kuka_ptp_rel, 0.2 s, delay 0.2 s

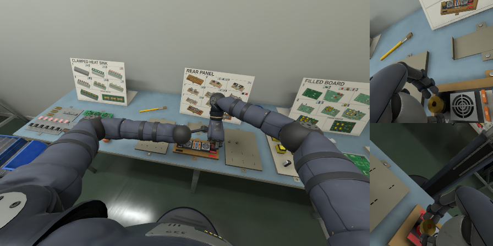R joints 75 11 -91 61 103 -107 -137, 491 -76 875, 0 0 -100, -98 -17 0, 20, tips 14 29 124, 24 63 126, 6 64 125, -10 43 56, -22 42 51. L joints 63 32 -90 114 28 -99 108, 483 111 864, 0 0 -100, -89 -45 0, 32, tips 15 -24 124, 24 -70 125, 6 -70 125, -10 -40 66, -21 -39 59. Torso joints 719. Base. Camera 126 15 1427, 64 13 -76, 19 -98 0

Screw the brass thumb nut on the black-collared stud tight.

R: PTP_REL {A1 -0.03, A2 -0.06, A3 0.05, A4 -0.03, A5 -0.05, A6 -0.04, A7 0.04}
R: GRIP(4.8)
R: SET_thumb({thumb_x -1.0, thumb_y -1.8, thumb_z 0.1})
R: SET_index({index_x 0.8, index_y 1.1, index_z -0.7})
R: SET_middle({middle_x 0.1, middle_y 0.9, middle_z 0.1})
L: PTP_REL {A1 -0.01, A2 0.08, A3 0.00, A4 0.05, A5 -0.01, A6 0.05, A7 0.00}
L: GRIP(31.9)
